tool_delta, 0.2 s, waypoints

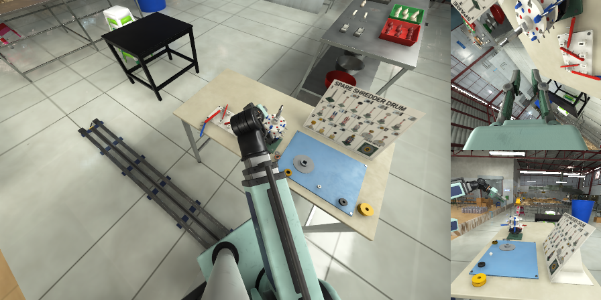R 148 467 446, 39 57 73, -70 70 -17, 22. Base. Camera 783, 0 87 49, 100 0 0

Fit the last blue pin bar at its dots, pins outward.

R473556506502491453500 B500500500
